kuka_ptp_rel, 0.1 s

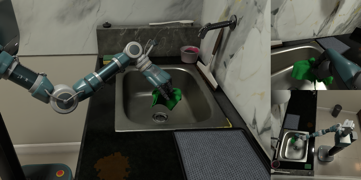R joints 45 -1 -31 74 160 85 -95, 720 -37 921, 38 14 -91, 60 -79 13, 5, tips 17 32 125, 20 49 125, 5 56 126, -12 46 121, -28 87 110. Torso joints 704. Camera 534 -857 1453, 5 84 -54, 100 -6 0

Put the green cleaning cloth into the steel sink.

PTP_REL {A1 -0.12, A2 -0.14, A3 -1.34, A4 -3.10, A5 0.73, A6 -2.60, A7 2.44}
GRIP(0.0)
